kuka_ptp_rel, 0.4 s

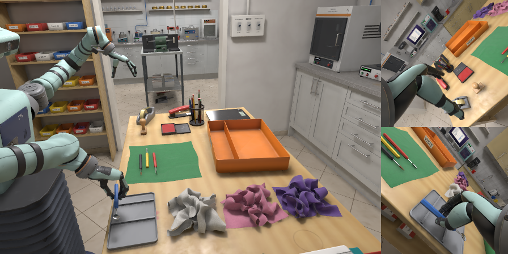R joints 99 91 -94 133 -144 66 -122, 473 -259 969, 6 0 -100, 100 5 6, 8, tips 12 28 104, 18 47 106, 3 49 105. L joints 91 94 -41 112 128 -110 79, 463 315 1196, 0 0 -100, -100 0 0, 81, tips 13 10 103, 18 -89 104, 3 -90 105. Torso joints 215. Base. Camera 625 -868 1448, 11 90 -41, 99 -13 -3

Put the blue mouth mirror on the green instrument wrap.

R: PTP_REL {A1 5.37, A2 -14.57, A3 -0.15, A4 -4.70, A5 -1.68, A6 9.19, A7 5.70}
R: GRIP(0.0)
L: PTP_REL {A1 0.31, A2 0.04, A3 0.03, A4 -0.05, A5 0.28, A6 -0.31, A7 0.15}
SET_torso({t1 -1.2})
